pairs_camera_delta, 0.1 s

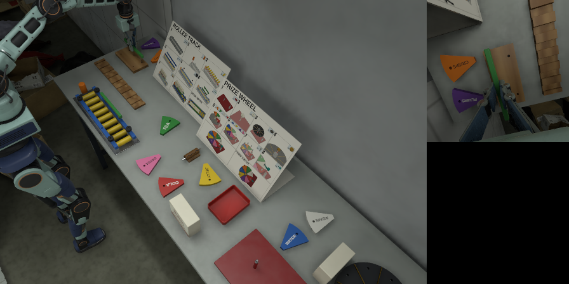R -411 -491 1774, -1 59 81, -78 50 -38, 11. Base. Camera 1223, 1 -59 -80

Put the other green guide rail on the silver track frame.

position x=-7 y=+8 z=-42 rotation rx=-0.1 ry=+0.0 rz=+0.0 grip=-11 | base forward=+0 left=+0 turn_left=+0.0
